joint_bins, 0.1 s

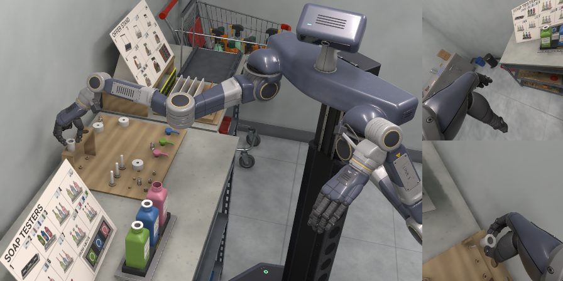R joints 13 84 80 46 -54 -64 -43, 634 -543 176, 0 0 -100, 94 -34 0, 27, tips 15 24 124, 24 65 125, 7 66 126, -10 40 60, -21 40 55. L joints 80 82 -30 116 88 -115 26, 349 350 381, 0 0 -100, -100 0 0, 96, tips 15 12 123, 21 -106 124, 4 -106 125, -13 -107 122, -28 -104 102. Torso joints 635. Base. Camera 1238 943 1286, -52 -63 -57, -80 60 6

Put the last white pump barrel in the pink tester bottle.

128 134 124 128 126 122 131 32 128 128 128 128 128 128 128 128 128 128 128 128 128 128 128 128 128 128 128 128 128 128 255 128 128 128 128 128 128 128 128 128 128 128 128 128 128 128 128 128 128 128
